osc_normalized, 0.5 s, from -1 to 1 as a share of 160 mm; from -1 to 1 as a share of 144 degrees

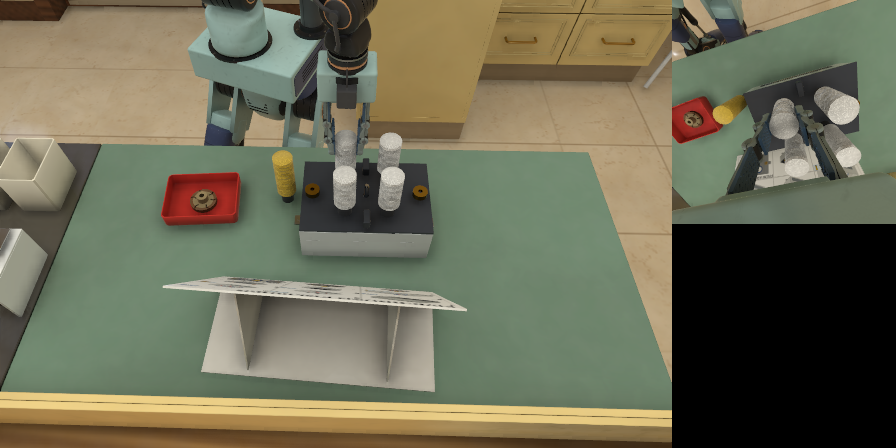R 255 357 201, 1 0 -100, -36 93 0, 39. Camera 838 584 858, -51 -22 -83, -39 92 0

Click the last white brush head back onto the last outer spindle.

[0.001, 0.000, -0.056, 0.000, 0.000, 0.000, 0.60]
